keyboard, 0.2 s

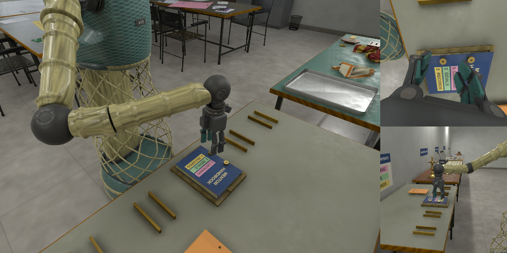R 84 560 621, 0 100 0, 44 0 -90, 63. Base. Camera 653, 0 61 79, 100 0 0

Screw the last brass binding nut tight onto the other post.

> d3 r31 s3 z8
